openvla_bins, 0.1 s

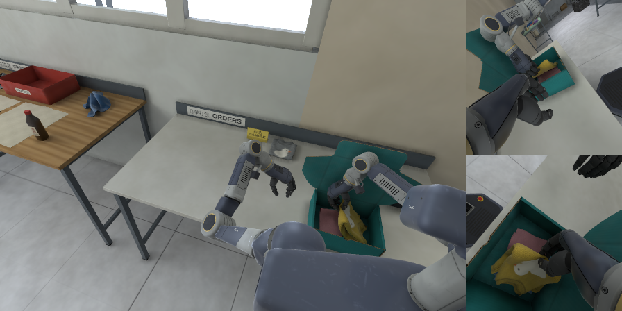R 447 217 989, 37 82 44, -86 13 50, 1, tips 15 41 123, 21 56 125, 4 57 125, -13 53 122, -28 55 109. L 200 154 975, 13 80 59, -97 -3 26, 27, tips 15 -26 125, 21 -68 126, 4 -68 126, -12 -69 122, -28 -70 110. Base. Camera 923, 4 -75 -66

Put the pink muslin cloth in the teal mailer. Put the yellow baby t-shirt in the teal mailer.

124 131 132 129 126 131 0 128 128 128 128 128 128 128 128 128 128 128 128 128 128 128 128 128 128 128 128 128 73 128 128 128 128 128 128 128 128 128 128 128 128 128 128 128 128 128 128
